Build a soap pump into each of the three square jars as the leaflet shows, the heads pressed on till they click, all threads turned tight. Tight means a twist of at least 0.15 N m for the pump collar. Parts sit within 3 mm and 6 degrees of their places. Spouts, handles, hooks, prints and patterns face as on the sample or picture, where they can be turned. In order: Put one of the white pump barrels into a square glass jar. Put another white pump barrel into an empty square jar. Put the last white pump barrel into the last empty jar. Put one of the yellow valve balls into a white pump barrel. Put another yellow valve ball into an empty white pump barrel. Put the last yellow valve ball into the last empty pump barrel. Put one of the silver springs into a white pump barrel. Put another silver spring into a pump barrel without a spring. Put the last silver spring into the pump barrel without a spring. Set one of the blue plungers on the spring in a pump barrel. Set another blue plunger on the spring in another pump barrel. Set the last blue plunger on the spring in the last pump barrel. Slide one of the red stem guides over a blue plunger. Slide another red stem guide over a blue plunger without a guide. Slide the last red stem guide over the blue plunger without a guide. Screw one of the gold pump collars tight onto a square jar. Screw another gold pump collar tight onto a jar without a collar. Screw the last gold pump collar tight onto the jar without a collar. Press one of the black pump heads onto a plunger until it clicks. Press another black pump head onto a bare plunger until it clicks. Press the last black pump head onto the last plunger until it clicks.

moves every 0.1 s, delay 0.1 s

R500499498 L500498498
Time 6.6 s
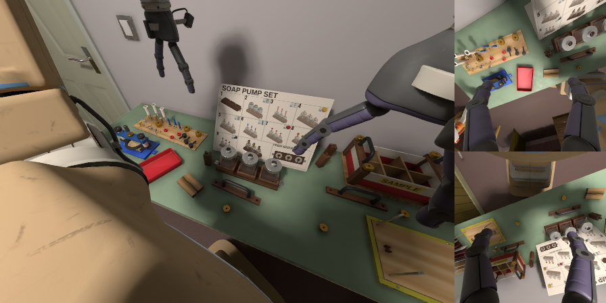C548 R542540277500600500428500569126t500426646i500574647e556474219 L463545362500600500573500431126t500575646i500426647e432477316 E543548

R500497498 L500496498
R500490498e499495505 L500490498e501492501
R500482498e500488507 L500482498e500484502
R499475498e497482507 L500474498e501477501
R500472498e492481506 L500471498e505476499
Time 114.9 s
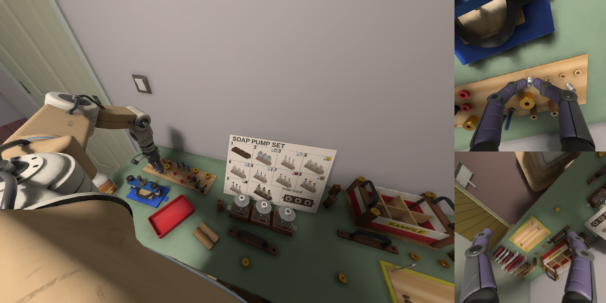C542 R603565232500600500462500593126t500426646i500574647e611491178 L413646378500600500418500557007t500512646i500489647e405544333 E538542

hold
L501492499
L502484498500501500500
L510475494500503500500
L521471488500506500500
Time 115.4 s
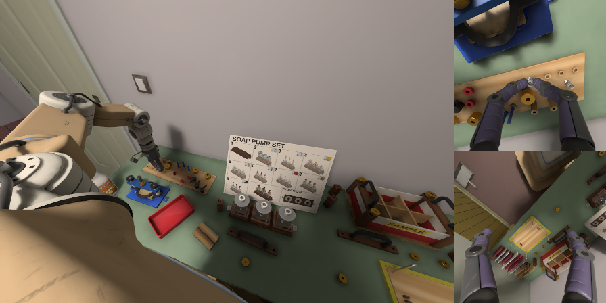C542 R603565232500600500462500593126t500426646i500574647e611491178 L414642377500600500418500558006t500512646i500489646e404543333 E538542

L535474482500513500500
L544480477500520500500
L548486475500526501500
L551488474499530500500e513493510
L551489474499534500500e518491513
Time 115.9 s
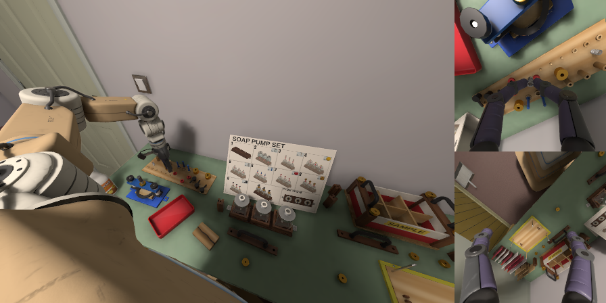C542 R603565232500600500462500593126t500426646i500574647e611491178 L434632368499600501441499581006t500512646i500489646e402540331 E538542

L551489475499537500500
L551489474500540500500
L552488474499543499500
L550489474499543499500
L550489474499544499500e540490515
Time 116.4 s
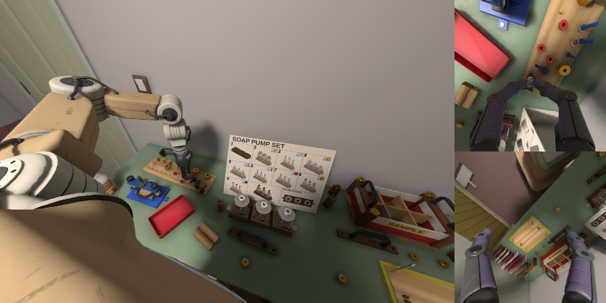C542 R603565232500600500462500593126t500426646i500574647e611491178 L460627355500600500508500600006t500512646i500489646e413536338 E538542

L551489474500545500500e545487515
L550488475500545500500
L549489475499544500500
L550489474499544499500
L549489474500541499500
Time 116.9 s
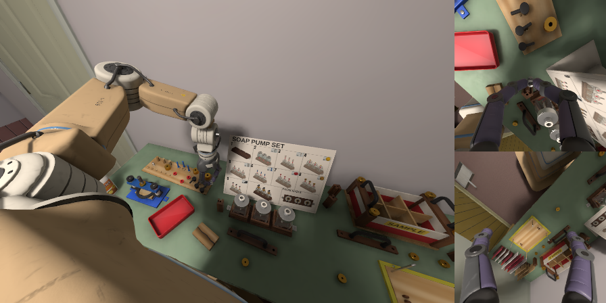C542 R602565232500600500462500593126t500426646i500574647e611491178 L487622342499600500578500563006t500512646i500489646e436531345 E538542

L550489475500540499500
L550489475500537500500e555488492
L549489476500534500500
L550489475500531499500
L549489475500527499500
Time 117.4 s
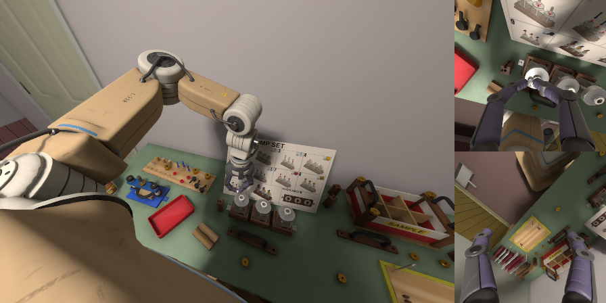C542 R602565232500600500462500593126t500426646i500574647e610491178 L515616328500600500600500495006t500512646i500489646e469525341 E538542

L545492477500521499500
L540496479500515499500
L528501485500508499500
L515504492
L505504497
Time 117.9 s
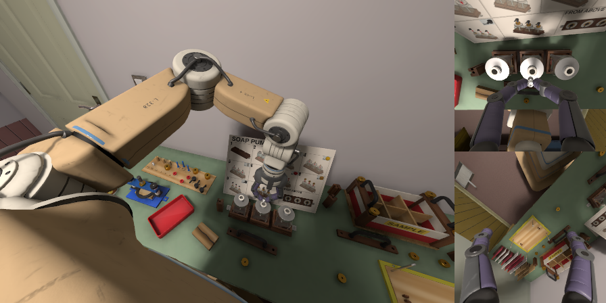C542 R602565232500600500462500593126t500426646i500574647e610491178 L533615319500600500596500471006t500512646i500489646e484524333 E538542

hold
hold
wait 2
L498499500
L497499501
L496499501
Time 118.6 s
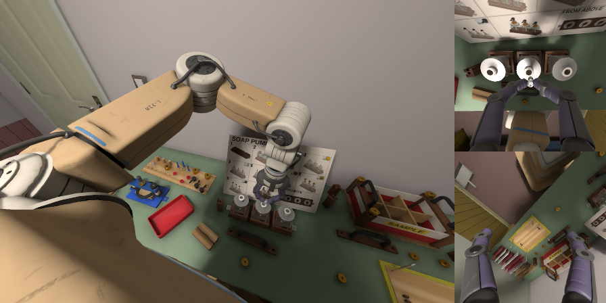C542 R602565232500600500462500593126t500426646i500574647e610491178 L534616319501600500596500472006t500512646i500489646e486525332 E538542

hold
hold
hold
L500502502500500502500
L500504504499500503500
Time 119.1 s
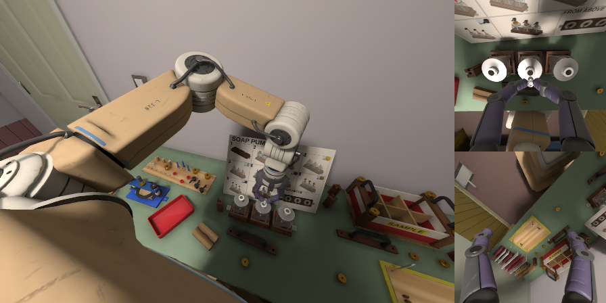C542 R602565232500600500462500593126t500426646i500574647e610491178 L533616319500600500596500472006t500512646i500489646e485525332 E538542

L500506504
L499507502
L498508500
L498508499
L499506499
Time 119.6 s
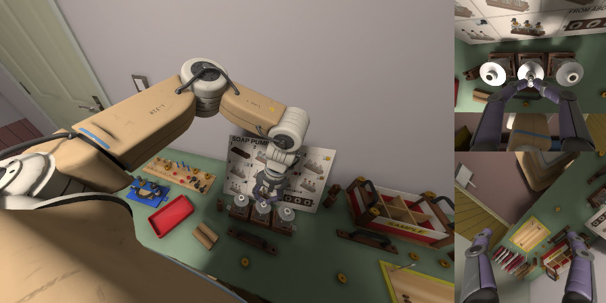C542 R602565232500600500462500593126t500426646i500574647e610491178 L533621320498600499596502472006t500512646i500489646e487527331 E538542

L499505500
hold
hold
hold
Lt500496499i500506498
Lt500501500i500501500
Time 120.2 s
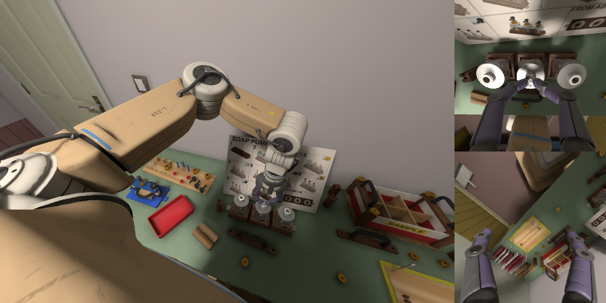C542 R602565232500600500462500593126t500426646i500574647e610491178 L534623320498600499596502472006t500512646i500489647e488529331 E538542

Lt500502500i500498500
Lt500504500i500496500
hold
Li500497500
hold
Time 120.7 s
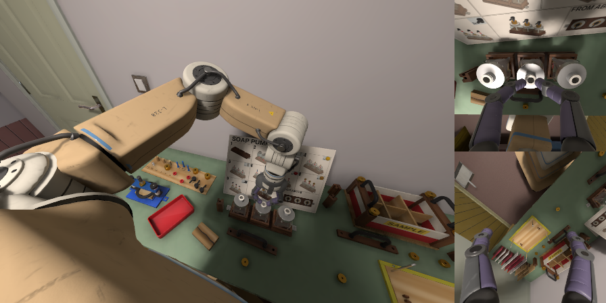C542 R602565232500600500462500593126t500426646i500574647e610491178 L534623320498600499596502472014t500516646i500485647e488529331 E538542

hold
L499495500t500501500i500498500
L498489500
L491481503501499500500
L480475510501495500500e480480509
L467479517500490500500e468477514
